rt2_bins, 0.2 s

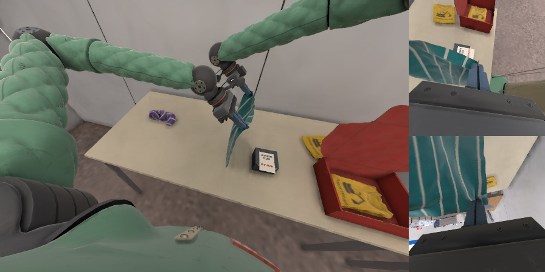R 754 2 359, 0 -72 -69, 100 0 0, 2. L 525 2 359, 1 -72 -70, -100 -1 0, 2. Base. Head 17 49. Camera 140 27 711, 62 19 -76, 30 -96 0

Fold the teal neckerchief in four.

0 128 128 128 128 128 128 248 128 128 128 128 128 128 248 128 128 128 128 128
